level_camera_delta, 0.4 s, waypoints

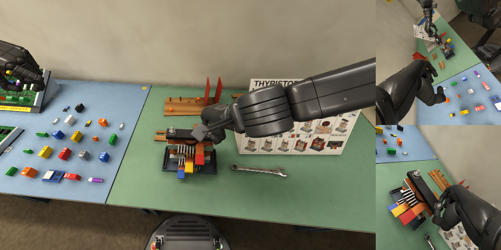R 67 367 251, 0 100 0, -38 1 92, 6, tips 17 32 106, 18 62 107, 7 44 72, -10 40 64, -21 39 58. L -402 246 301, 0 100 0, -100 0 0, 17, tips 17 -25 106, 17 -69 108, 6 -44 74, -10 -40 66, -21 -39 60. Base. Head 0 48. Camera 564, 0 79 62, 100 0 0

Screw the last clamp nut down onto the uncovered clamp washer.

R500501499500606500494t500508497i501491497m500500495r500500496l501501496 L500500500500500500501t500500501i500500500m500500500r500500500l500500500 B500500500 E501500
